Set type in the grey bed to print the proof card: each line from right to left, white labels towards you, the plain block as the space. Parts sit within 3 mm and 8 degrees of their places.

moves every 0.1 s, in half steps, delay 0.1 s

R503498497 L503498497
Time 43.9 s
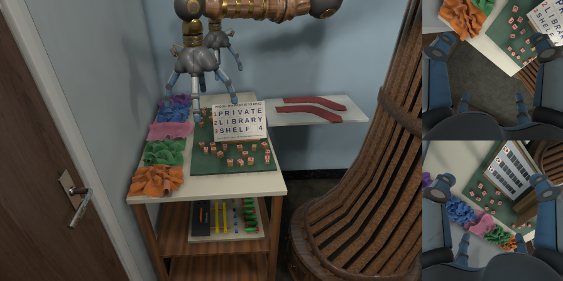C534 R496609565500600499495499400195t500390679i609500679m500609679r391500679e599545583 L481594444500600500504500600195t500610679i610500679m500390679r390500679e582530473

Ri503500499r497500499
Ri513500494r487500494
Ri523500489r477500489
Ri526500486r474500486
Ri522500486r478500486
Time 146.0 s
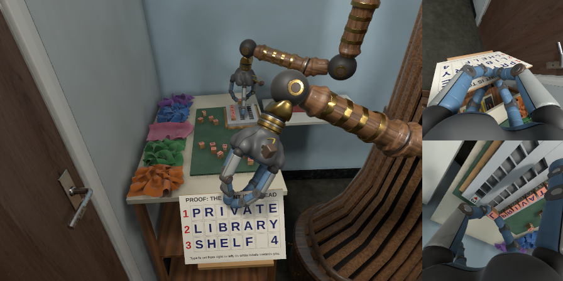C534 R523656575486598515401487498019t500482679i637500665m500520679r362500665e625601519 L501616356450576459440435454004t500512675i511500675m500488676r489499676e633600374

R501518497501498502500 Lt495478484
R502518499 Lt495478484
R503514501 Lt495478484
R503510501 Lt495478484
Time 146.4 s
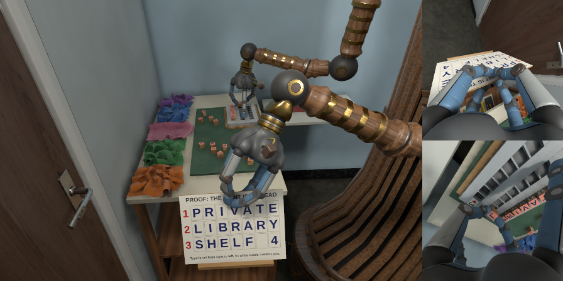C534 R523660575485598515401486496019t500482679i637500665m500520679r362500665e626601517 L501616356450576459440435453004t500512675i511500675m500488676r489499676e633600374

R504506498 Lt495478484
Lt495478484
R505500496 Lt495478484
R507500492 Lt495478484
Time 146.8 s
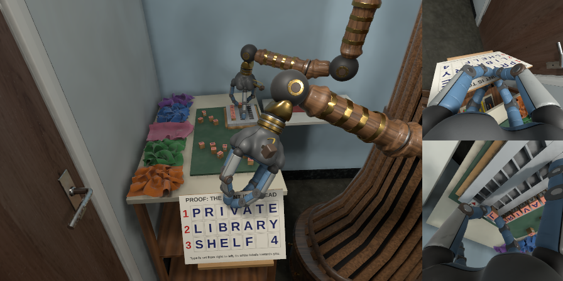C534 R523661575485598515401486496018t500482679i637500665m500520679r362500665e626601516 L501616356450576459440435453004t500512675i511500675m500488676r489499676e633600374

R505500496494500496500 Lt495478484
R499502503489500490500 Lt495478484
R495504509484500485500 Lt495478484
R492506512479500483500e467484596 Lt495478484
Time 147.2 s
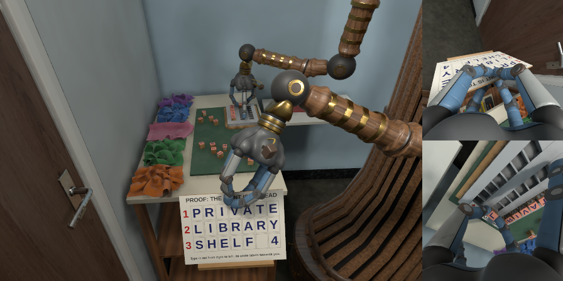C534 R524662574490599510400491497019t500482679i637500665m500520679r362500665e625601520 L502616356450576459440435453004t500512675i511500675m500488676r489499676e633600374

R494504511483500486500 Lt495478484
R500504509490500492500 Lt495478484
Lt495478484
R502498499 Lt495478484
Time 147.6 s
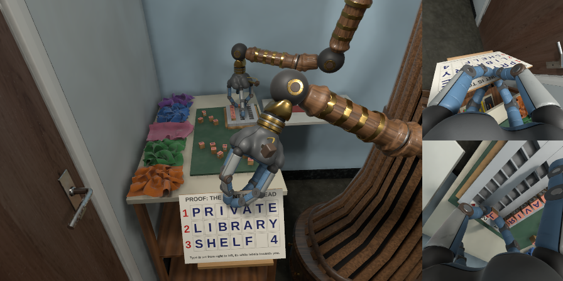C534 R523664576499600500400499498018t500481679i637500665m500519679r362500665e619598535 L501616356450576459440435454004t500512675i511500675m500488676r489499676e633600374

Lt495478484
Lt495478484
Rt500502499m500497499 Lt495478484
Rt500501499m500499499 Lt495478484
Rt500499500m500501500 Lt495478484
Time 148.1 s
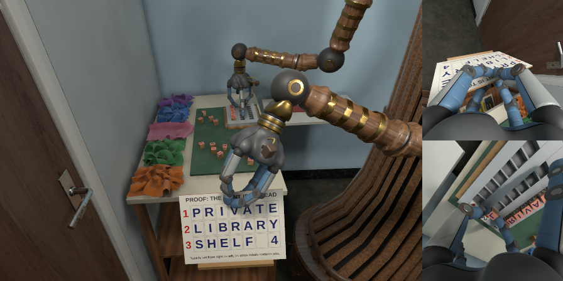C534 R523664576499600499400499498019t500481679i637500665m500519679r362500665e619598535 L501616356450576459440435454004t500512675i511500675m500488676r489499676e633600374

Rt500499500 Lt495478484
Rt500498500m500502500 Lt495478484
Rt500498500m500503500 Lt495478484
Rt500496499m500505500 Lt495478484
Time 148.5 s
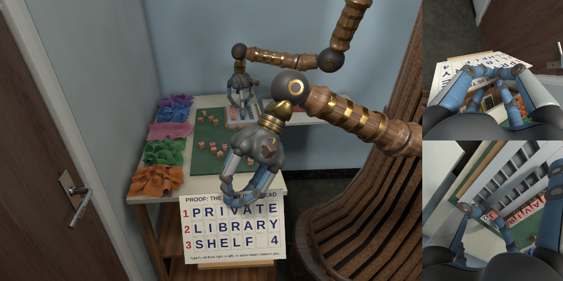C534 R523664576499600499400499498021t500479679i637500665m500520679r362500665e619598535 L502616356450576459440435454004t500512675i511500675m500488676r489499676e633600374

Rt500497500m500506501 Lt495478484
Rm500507501 Lt495478484
Rm500507502 Lt495478484
Rm500508503 Lt495478484
